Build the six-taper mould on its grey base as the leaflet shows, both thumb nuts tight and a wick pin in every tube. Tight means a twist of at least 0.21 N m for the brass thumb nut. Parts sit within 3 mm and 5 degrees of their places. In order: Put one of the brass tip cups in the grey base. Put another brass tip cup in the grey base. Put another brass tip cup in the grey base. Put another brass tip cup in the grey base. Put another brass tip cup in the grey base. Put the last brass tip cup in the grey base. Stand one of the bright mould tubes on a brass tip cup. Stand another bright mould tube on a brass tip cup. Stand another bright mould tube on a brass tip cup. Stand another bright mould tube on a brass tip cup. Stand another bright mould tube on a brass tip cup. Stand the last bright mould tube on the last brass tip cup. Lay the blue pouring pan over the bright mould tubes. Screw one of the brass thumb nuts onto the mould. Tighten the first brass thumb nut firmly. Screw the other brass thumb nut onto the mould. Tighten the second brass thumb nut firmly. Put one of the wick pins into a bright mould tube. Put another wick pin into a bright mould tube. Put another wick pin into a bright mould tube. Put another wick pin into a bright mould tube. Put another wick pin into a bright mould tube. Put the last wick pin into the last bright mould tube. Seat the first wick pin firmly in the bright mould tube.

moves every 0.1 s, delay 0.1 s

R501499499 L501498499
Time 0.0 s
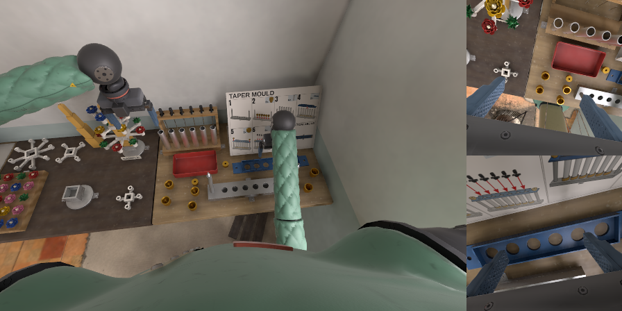C559 R546693374500600500599500511110e550682256 L423626360500600500599500511110e320575288

R501497501501500500500 L501495499
R501494503503500500500 L501489499
R500489506505500501500 L502478499
R499484510508500501500 L502465498
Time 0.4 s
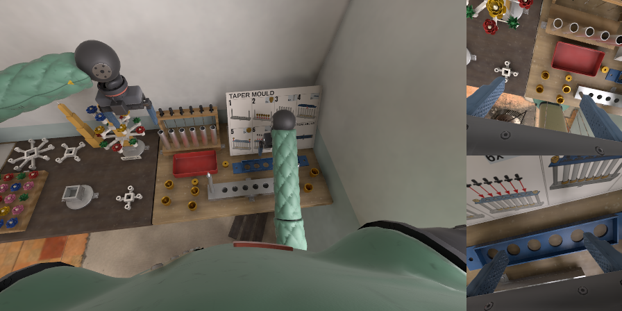C559 R546691375500600503599500511110e550682256 L423622360500600500599500511110e320574289

R499479513510500501500 L502457498
R500477514511500500500 L501453499
R500476513511500500500 L502458499
R500474513511500501500 L502463499
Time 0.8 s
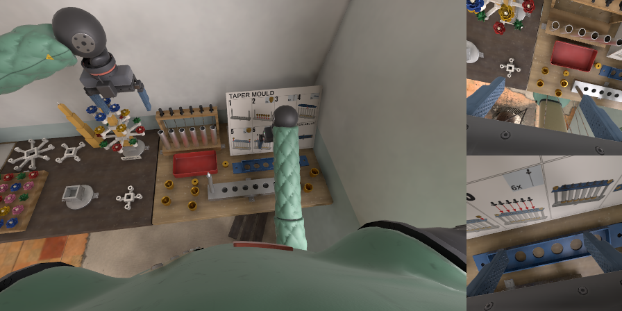C559 R545681382499598520599498511110e550682257 L423603360500600500599500511110e320567291

R500474512510500501500 L501474499
R500473512510500501500 L501482499
R501473511510500501500 L501490499
R502472510510500501500
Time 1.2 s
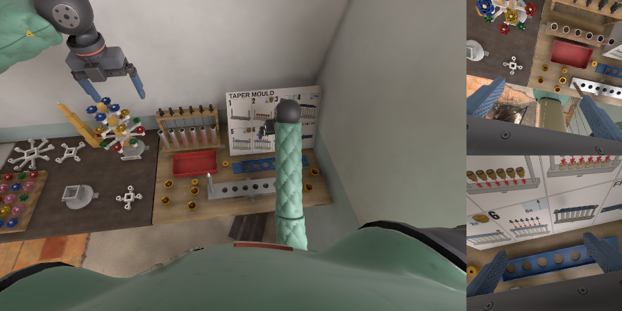C559 R545671387498595533599498511110e550682259 L422596360500600500599500511110e320565292

R503471509509500500500
R505470509509500499500
R509469509510501499500
R513469509510501499500
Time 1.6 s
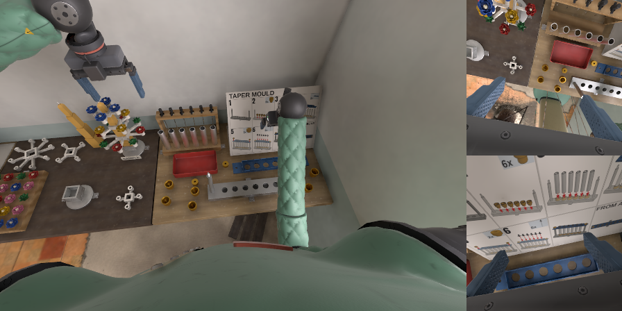C559 R546659391499589545599496510110e551682263 L422596360500600500599500511110e320565292

R516468509510500498500
R518467508509500496500
R520467508509501495500
R522466508509501495500
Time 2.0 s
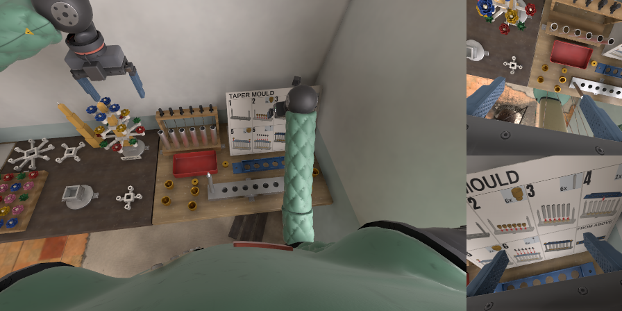C559 R553645395504582557599490508110e556681267 L422596360500600500599500511110e320565292

R523465506509501495500
R523464505509501495500e513497516
R522466505509501495500e512497516
R519471503507501496500
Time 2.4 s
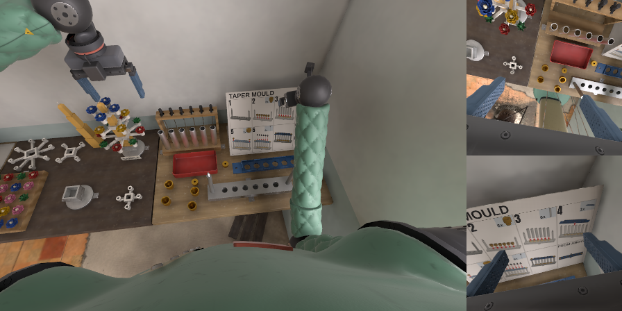C559 R562631398510574567598482505110e563680273 L422596360500600500599500511110e320565292

R516478501505500496500
R511485500503500497500
R506491500502500499500
hold
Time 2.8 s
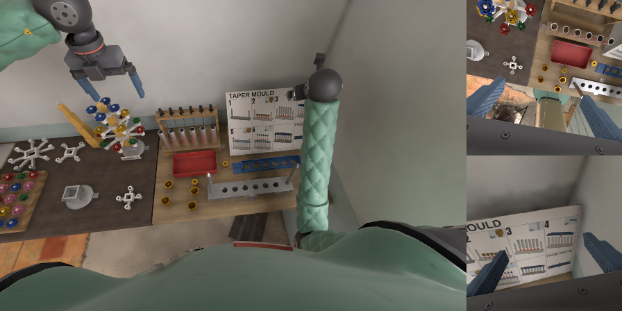C559 R567624398513570570597477504110e566679276 L422596360500600500599500511110e320565292

R501499499
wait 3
R502499499
R503499498 L503497498
L504497498
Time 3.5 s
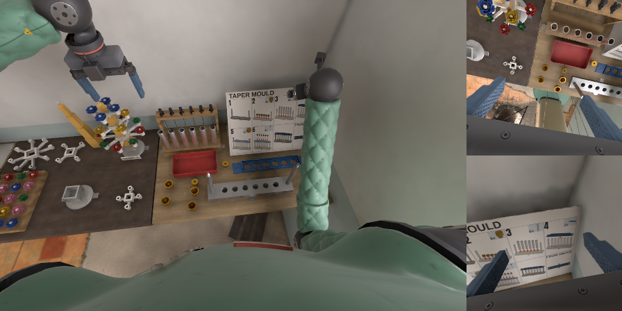C559 R567624398513570570597478504110e567679275 L422596360500600500599500511110e320565292

L503497498
hold
hold
hold
B500502499
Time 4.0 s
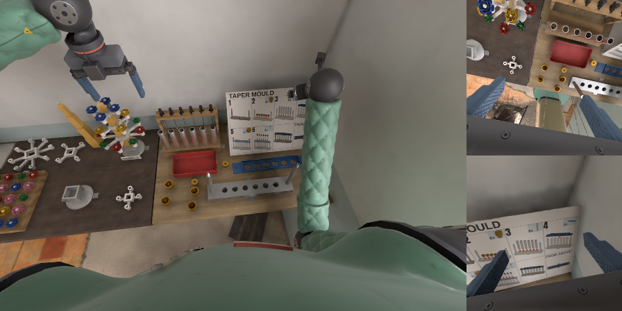C559 R567624398513570570597478504110e567679275 L423596360500600500599500511110e320565292

B499505498
R501498499 B497510496
B496515494
B495520492
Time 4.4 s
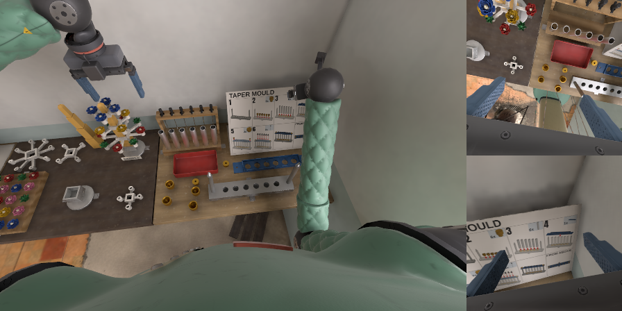C559 R566624398513570570597478504110e566679276 L422596360500600500599500511110e319564291

B493524491
B492529489
B491533487
B490537485
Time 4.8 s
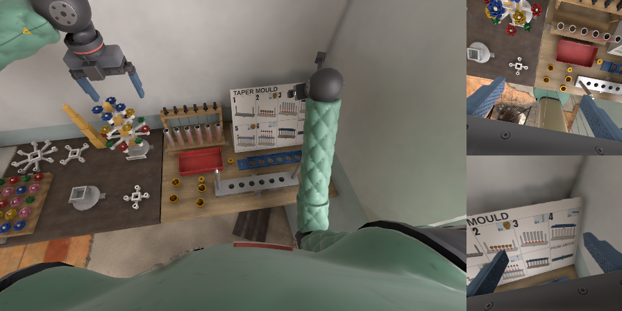C559 R567624398513570570597478504110e566679275 L422596360500600500599500511110e319564292

B489541484
B489544483
B488547482
B488549481
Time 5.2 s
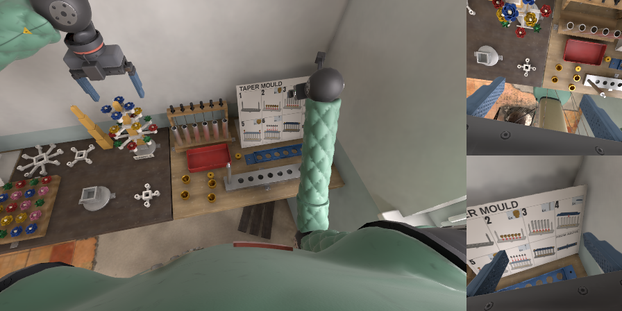C559 R567624398513570570597477504110e566679276 L422596360500600500599500511110e319565292

B487553479
B486555479
B485556479
B486556478
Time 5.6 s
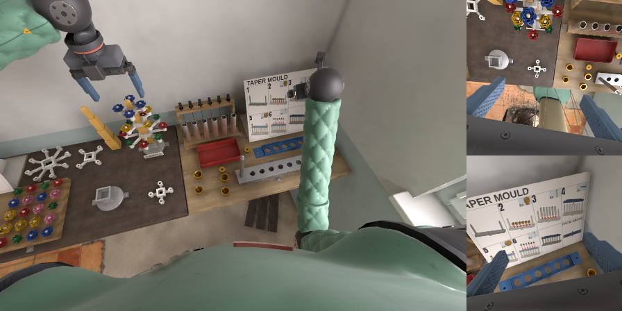C559 R567624398513570570597477504110e566679276 L422596360500600500599500511110e319565292

B486558477
B486556478
B485558478
B485557478
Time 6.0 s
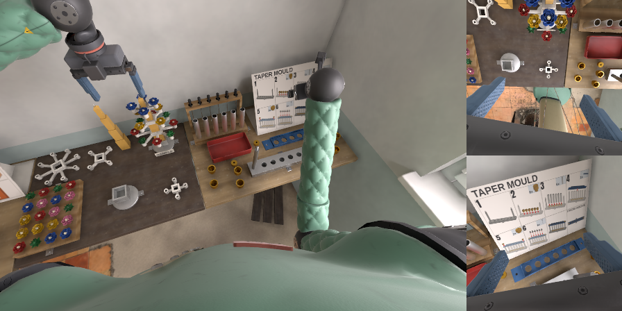C559 R567624398513570570597478504110e569679277 L423596360500600500599500511110e322565292

B486554479
B487553479
B487552480
B487548481
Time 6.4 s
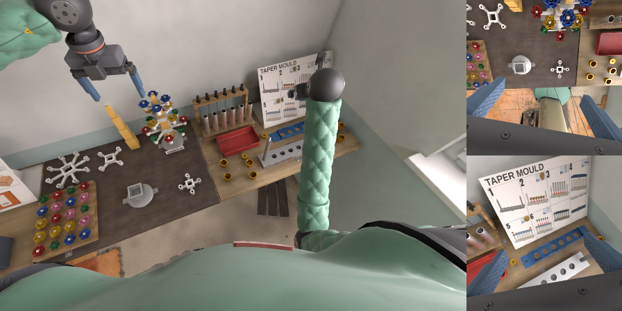C559 R567624399513570570597477504110e569679277 L423596360500600500599500511110e322565293

B488546482
B489544483
B490540485
B491536486
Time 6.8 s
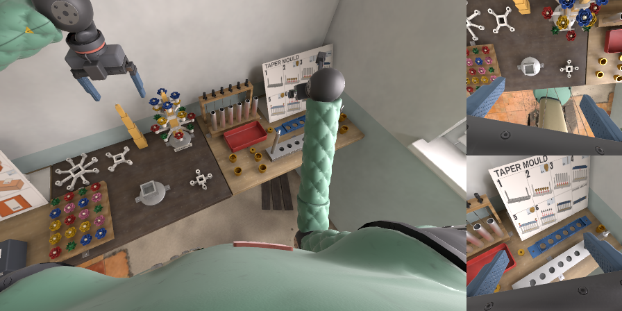C559 R567624398513570570597478504110e567679276 L423596360500600500599500511110e320565293

B492531488
B493527490
B494523491
B495518492
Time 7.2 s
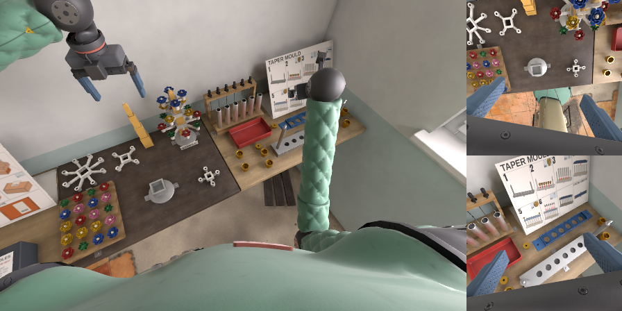C559 R568624399513570570597477504110e568679276 L423596360500600500599500511110e321565293

B496513494
B498508497
B499504499
hold
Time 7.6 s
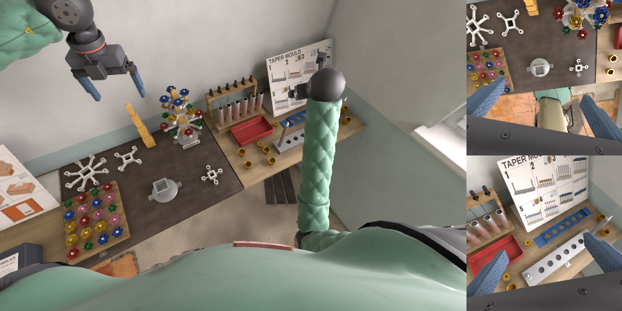C559 R568624398513570570597478504110e567679276 L423596360500600500599500511110e321565293

hold
hold
hold
hold
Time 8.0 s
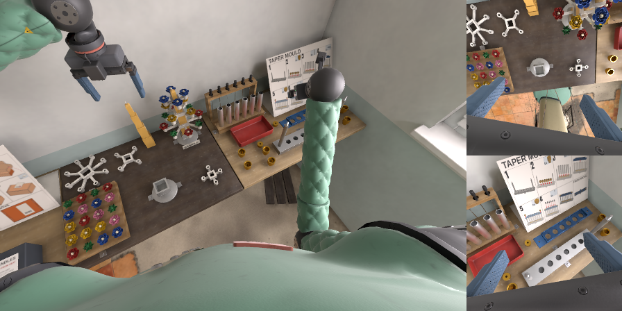C559 R567624398513570570597478504110e566679275 L423596360500600500599500511110e320565292

Re510498504
Re528497505
Re542495506
Re547492507
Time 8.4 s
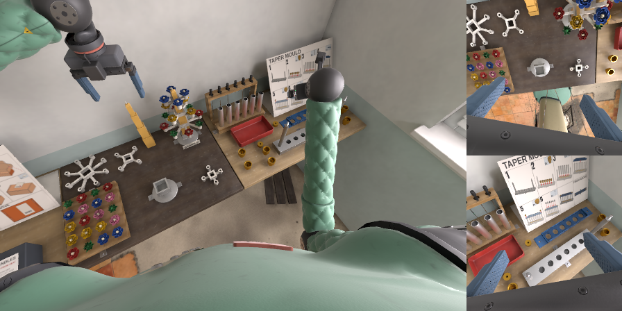C559 R567624398514570570597477504110e577678276 L423596360500600500599500511110e320565293

Re547490507
Re545488508
Re544487509
Re544484509
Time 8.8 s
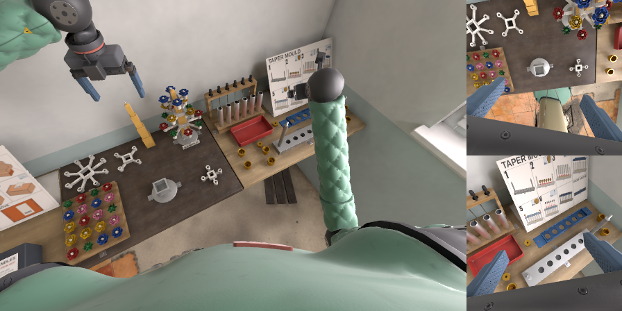C559 R567624398514570570597477503110e597674277 L422596360500600500599500511110e319565292

Re542483509
Re543481510
Re541480511
Re540478511
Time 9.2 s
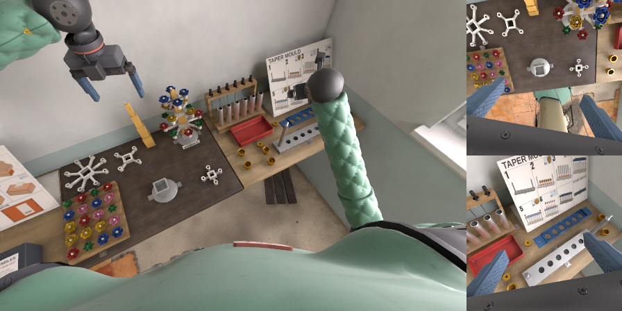C559 R567624398514570571597477503110e615666280 L422596360500600500599500511110e319565292

Re538477511
Re537475512
Re536474513
Re534472513
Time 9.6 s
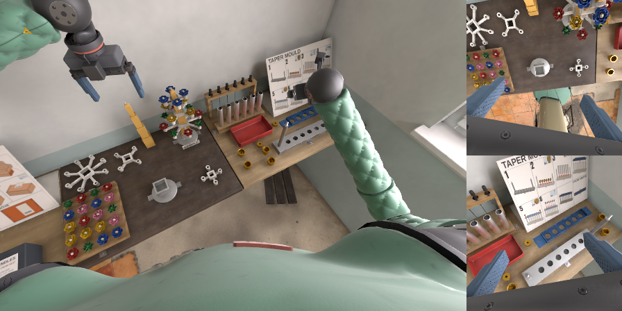C559 R567624398514569571597477503110e631656283 L422596360500600500599500511110e319564292

Re533471513
Re531471513
Re529470514
Re527470514
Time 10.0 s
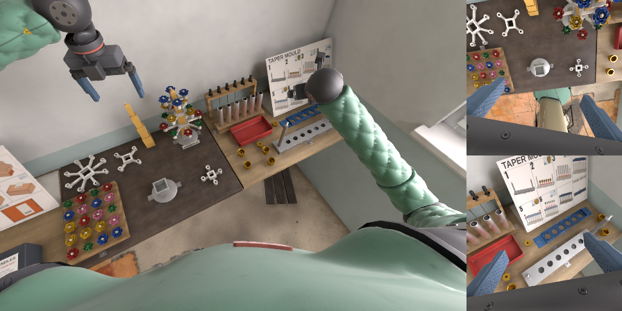C559 R567624398514569571597477503110e646643288 L422596360500600500599500511110e319565292

R500499499e525469514
Re524468514
Re521468515
Re519469514
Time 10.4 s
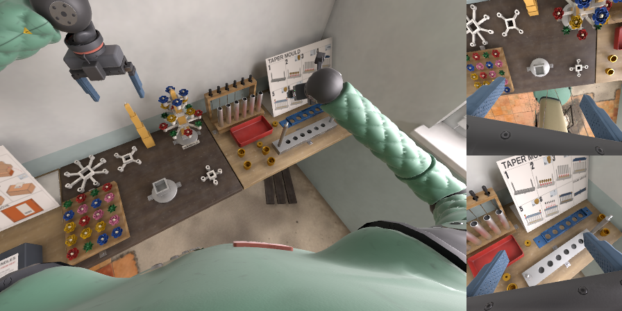C559 R566624398514569571597477503110e656629292 L422596360500600500599500511110e319565292

Re517470514
Re516470514
Re514471514
Re512472513
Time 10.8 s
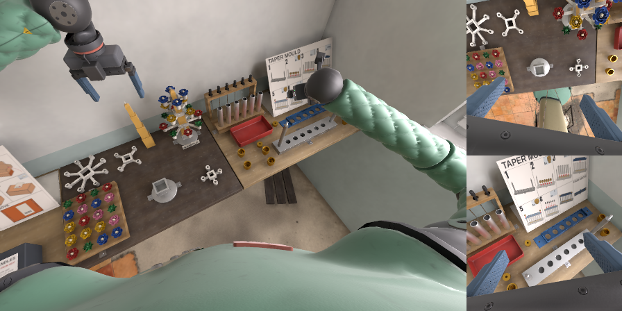C559 R566624398514569571597477503110e664616297 L422596360500600500599500511110e319564292

Re510473513
Re509474512
Re508475512
Re506476512
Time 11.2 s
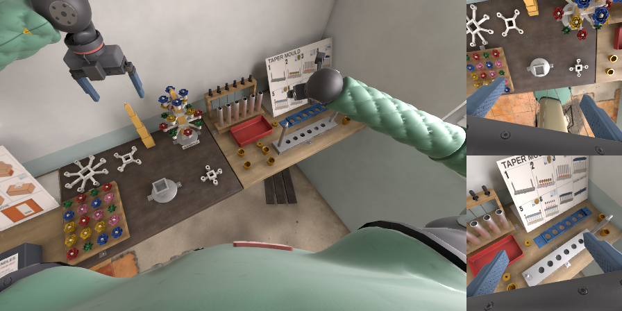C559 R566624398514569571597477503110e669604301 L422596360500600500599500511110e319564292

R500499498e505478511
Re504478511
Re503480511
Re502479512
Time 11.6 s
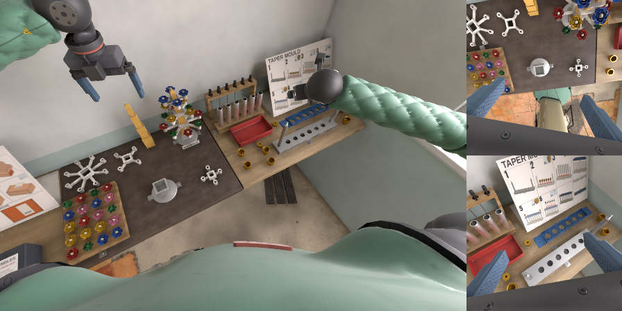C559 R567624398514569571597477503110e672593304 L422596360500600500599500511110e319565292

Re502481511
Re501481511
Re501481510
Re500482510
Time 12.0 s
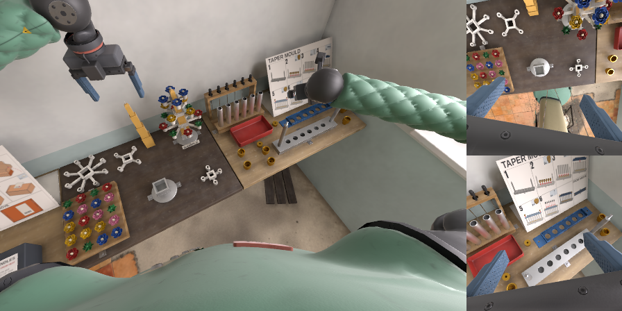C559 R566624398513569571597478504110e674584307 L422596360500600500599500511110e319565292

Re499484510
hold
hold
hold
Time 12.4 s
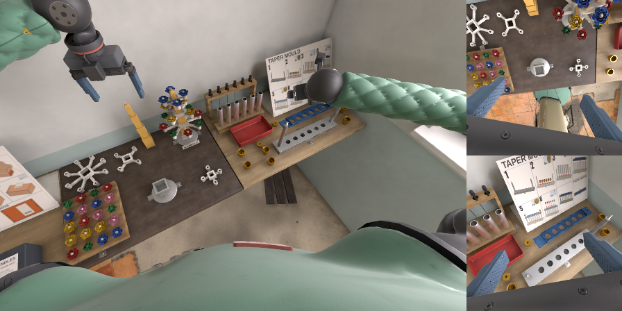C559 R566624398513570571597477504110e675579308 L422596360500600500599500511110e319565292

R495504496499497501460
R490511493497494501460
R481522488495488501460e497505503
R472531483494483502460e496508503
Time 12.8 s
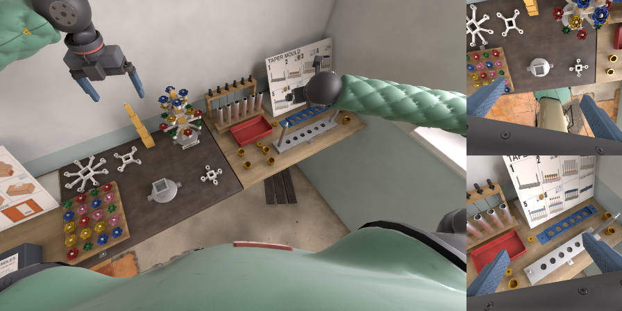C559 R562629396506572569597479513085e674580308 L422596360500600500599500511110e319565292

R467538479493481502464e495512504
R466538479492480502500e492513507
R464538478491479502500
R464537477492479501500
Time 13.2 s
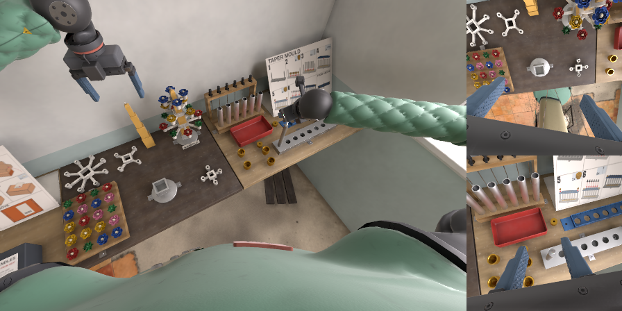C559 R548646388486580559589485542049e672585310 L422596360500600500599500511110e319565292

R463537476492479500500
R464537475492479499500
R465535475492480498500
R465535474491479498500e478515523
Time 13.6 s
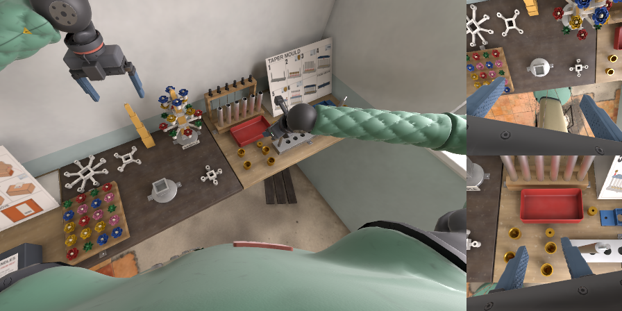C559 R531664377470587540570491571049e666592315 L422596360500600500599500511110e319564292

R467535475492479497500e477514524
R469538475492479497500e474516524
R474541476493480496500e474516523
R479542480493481496500
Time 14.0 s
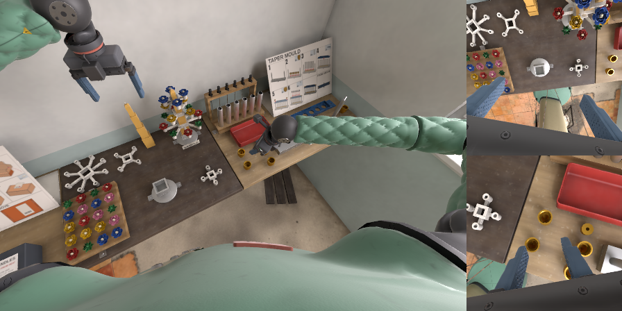C559 R520679368466591523548496588049e657598324 L422596360500600500599500511110e319564292

R486539486494483496500
R493533491496487497500
R498523495498492498500
R501514497
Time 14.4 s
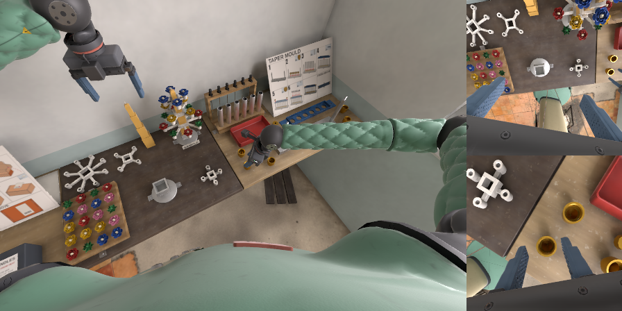C559 R516693364467594510530500596049e651603328 L422596359500600500599500511110e319564291

R502505499
R501501499
hold
hold
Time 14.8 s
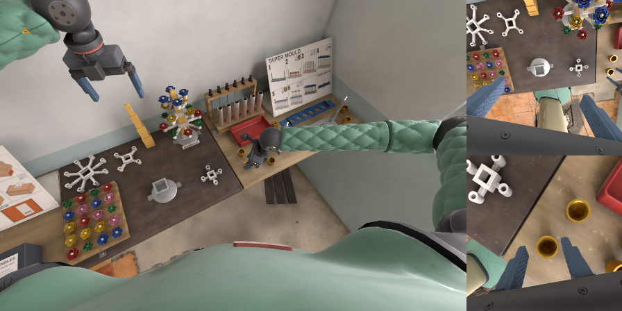C559 R516695364467594510529500596049e650604328 L422596360500600500599500511110e319564291

hold
hold
R500498499
hold
R500498499
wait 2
R500499499
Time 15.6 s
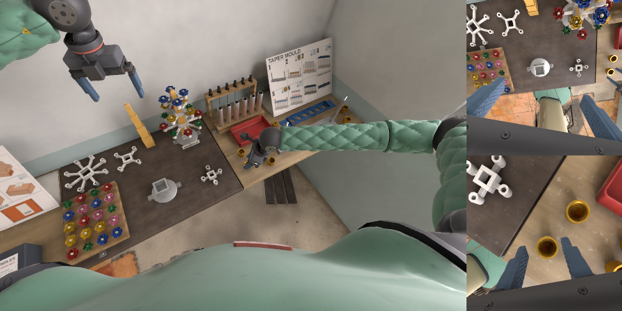C559 R516695364467594510529500596049e650604328 L422596360500600500599500511110e319564292

R500501499
R501505500
R502510500
R502515500
R501515500
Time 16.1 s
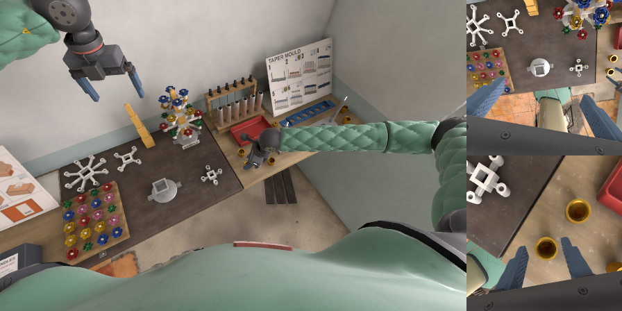C559 R516698364467594510529501596049e649606328 L422596360500600500599500511110e319564292

R501511500
R501505499
hold
R500500499
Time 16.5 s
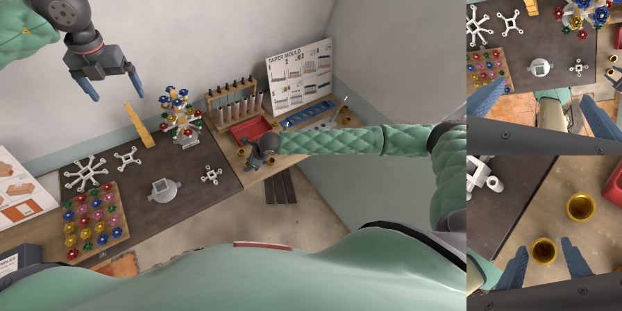C559 R516702364467594510529500596049e649607328 L422596359500600500599500511110e319564291

R500499499500500500460
R500499499500500500460
R501499499500500500460
R501499499500500500490
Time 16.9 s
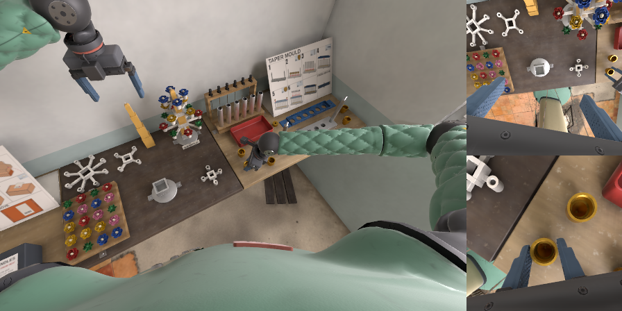C559 R516703365467594510529500596035e649607328 L422596360500600500599500511110e319564292

R501498499500500500490
R501491499500500500490
R503482499e502490505
R513471501e511480501
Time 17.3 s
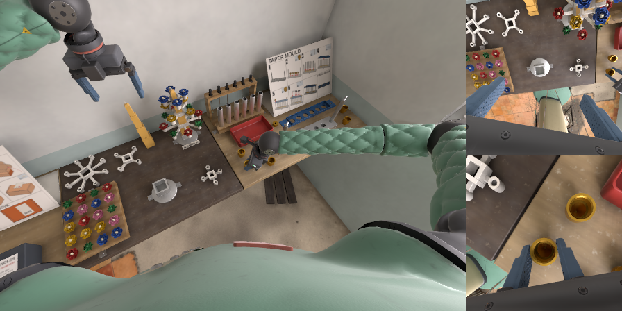C559 R516699364467594510529501596035e650605328 L422596359500600500599500511110e319564291

R526463502e521473494
R539464503e530469485
R546470505e531468481
R549474508
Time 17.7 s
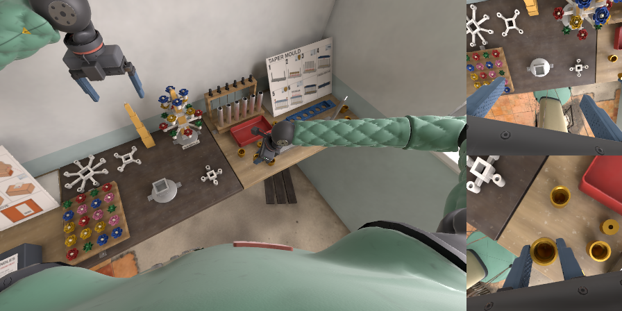C559 R531686366467594510529501596035e662593321 L422596359500600500599500511110e319564291

R551477510
R551481511
R552483514
R549486519
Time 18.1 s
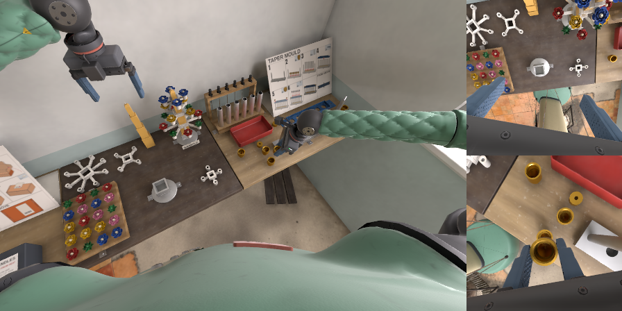C559 R555677372467594509529501596035e674580309 L422596360500600500599500511110e318564292

R546489525
R537495533e503490499
R526502541501501499500e494498512
R512515544e484511524
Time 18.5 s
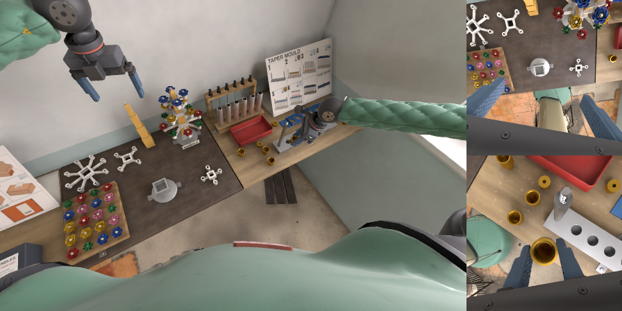C559 R568676385467594510530501596035e677575307 L422596360500600500599500511110e318565292

R500527539e479518529
R495534526
R495532513
R497525502
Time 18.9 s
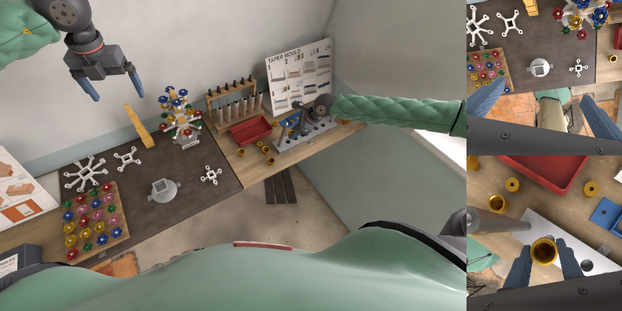C559 R568689397467594510530500595035e670582314 L422596359500600500599500511110e319564291

R498515498
R500506498
hold
hold
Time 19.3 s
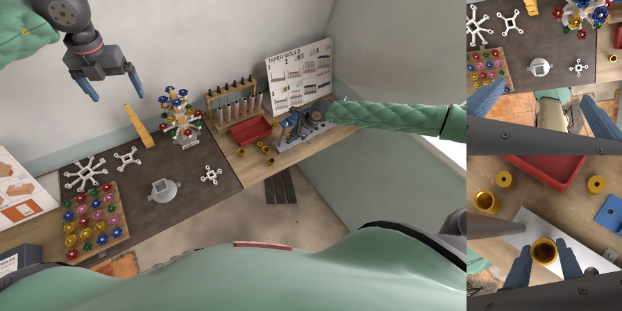C559 R568694397467594511530500595035e669584315 L422595359500600500599500511110e318564291

hold
hold
hold
R499497498
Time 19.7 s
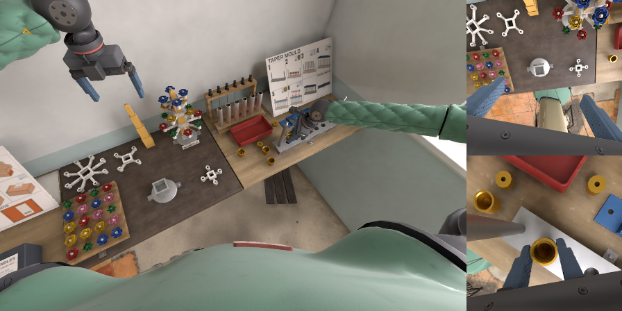C559 R568694397467594510530500595035e669584315 L422596359500600500599500511110e318564291

hold
R499498498
hold
hold
hold
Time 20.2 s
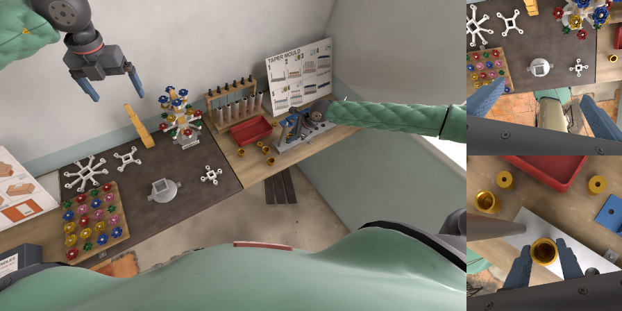C559 R568694397467594510530500595035e669584315 L422596359500600500599500511110e318564291

R499500500
R498502501
R499503500
R499503499
R500503499
